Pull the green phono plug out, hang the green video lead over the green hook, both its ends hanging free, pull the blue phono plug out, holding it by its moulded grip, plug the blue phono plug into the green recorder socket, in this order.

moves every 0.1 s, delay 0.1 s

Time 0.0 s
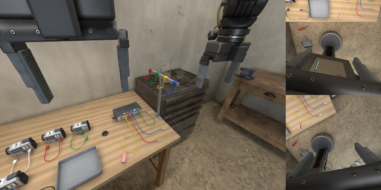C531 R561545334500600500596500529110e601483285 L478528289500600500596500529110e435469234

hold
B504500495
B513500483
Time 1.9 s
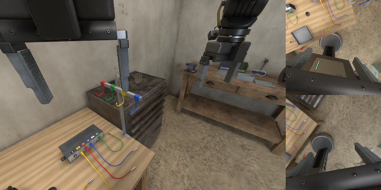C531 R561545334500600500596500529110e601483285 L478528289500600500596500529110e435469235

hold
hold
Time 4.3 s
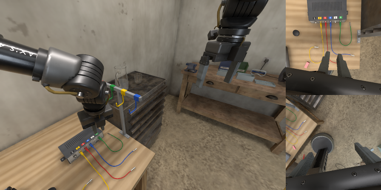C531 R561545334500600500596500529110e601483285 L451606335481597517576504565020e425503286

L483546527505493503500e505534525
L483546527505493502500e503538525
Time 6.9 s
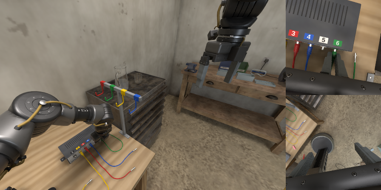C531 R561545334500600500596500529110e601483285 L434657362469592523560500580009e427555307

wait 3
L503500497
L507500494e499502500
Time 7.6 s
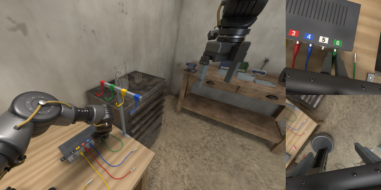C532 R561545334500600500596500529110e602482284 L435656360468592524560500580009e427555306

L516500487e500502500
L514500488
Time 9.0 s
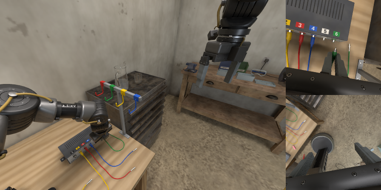C531 R561545334500600500596500529110e601483285 L440643358485593534562482576009e411545303

L501451504511505482500
L502451504511504482500
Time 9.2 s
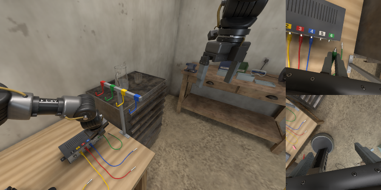C531 R561545334500600500596500529110e601483285 L440631359500590543561466571009e401539297

L501450504511504482500
L501449504511504482500
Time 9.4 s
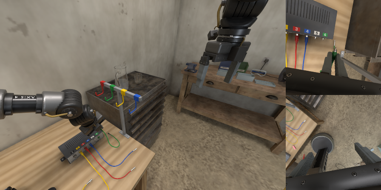C531 R561545334500600500596500529110e601483285 L440624360509587548559456568009e391536291

L500449505511505483500
L500450506511505483500
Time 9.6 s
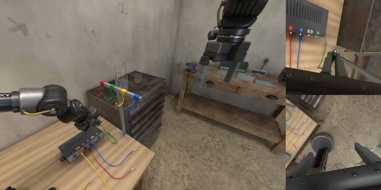C531 R561545334500600500596500529110e601483285 L440614361520582554555445563009e382534285

L500450507511504483500
L500449506511504482500e469501471
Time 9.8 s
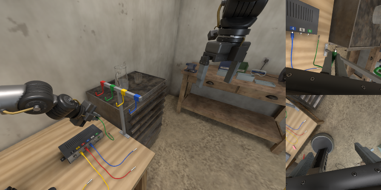C531 R561545334500600500596500529110e601483285 L440604362531574559550434557009e376534280

L500448506511505482500e473502473
L500448506512505483500
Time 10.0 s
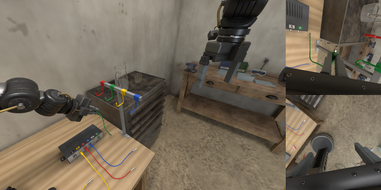C531 R561545334500600500596500529110e601483285 L440594363541565563543425550009e370534274

L499449506511504483500
L499458505509503486500
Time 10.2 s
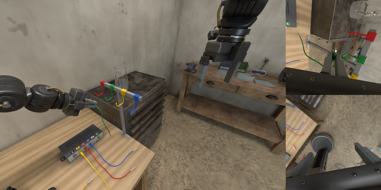C531 R561545334500600500596500529110e601483285 L440583364550555567535416543009e366536270

L499469504507503489500
L500483503
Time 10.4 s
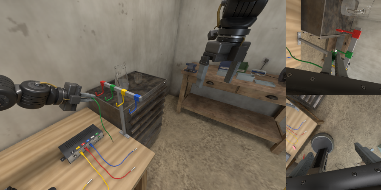C531 R561545334500600500596500529110e602483285 L440577365555547568529412538009e364537268

hold
hold
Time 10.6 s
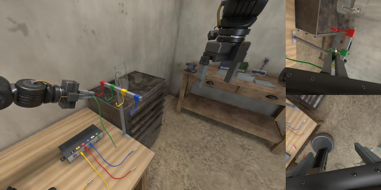C531 R561545334500600500596500529110e601483285 L440575365557546569527411536009e363538267

hold
hold
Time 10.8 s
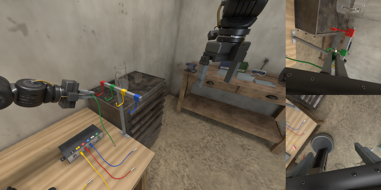C531 R561545334500600500596500529110e601483285 L440575365557546569528411536009e363538267

hold
hold
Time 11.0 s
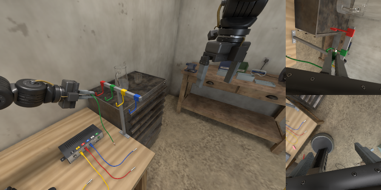C531 R561545334500600500596500529110e601483285 L440575365557546569528411536009e363538267

hold
hold
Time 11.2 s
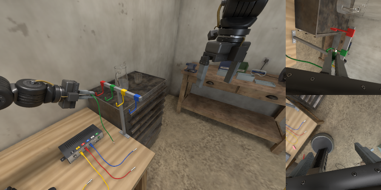C531 R561545334500600500596500529110e601483285 L440575365557546569528411536009e363538267

hold
hold
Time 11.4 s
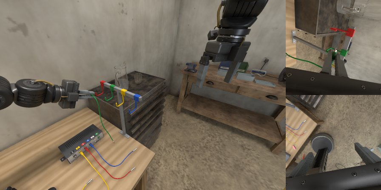C531 R561545334500600500596500529110e601483285 L440575365557546569528411536009e363538267

hold
hold
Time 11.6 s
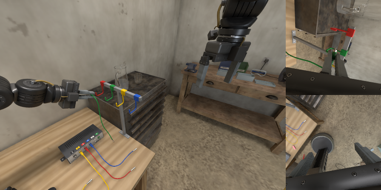C531 R561545334500600500596500529110e601483285 L440575365557546569528411536009e363538267

hold
hold
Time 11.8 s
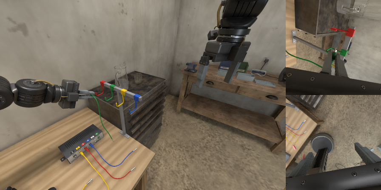C531 R561545334500600500596500529110e601483285 L440575365557546569528411536009e363538267

hold
L507500508500501499500
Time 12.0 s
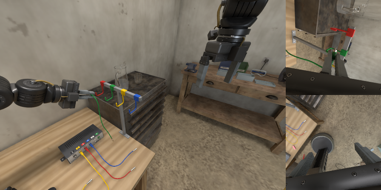C531 R561545334500600500596500529110e601483285 L440575365557546569528411536009e363538267

L513501516
L518502523
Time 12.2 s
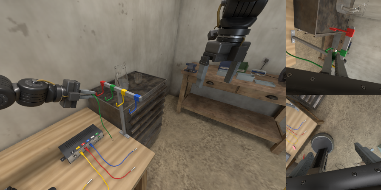C531 R561545334500600500596500529110e602483285 L443575369558545568527411536009e366538271

L518502524500501499500
L517505524499501498500
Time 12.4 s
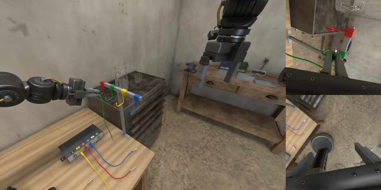C531 R561545334500600500596500529110e601483285 L447576374559545567527411536009e369539275

L514510521499500497500
L507518516499498494500
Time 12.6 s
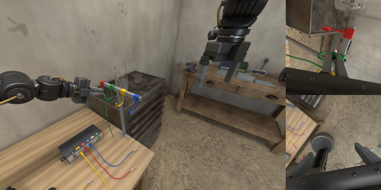C531 R561545334500600500596500529110e601483285 L449577378559545567526411537009e372540279

L500524510499497491500
L498528507499496489500
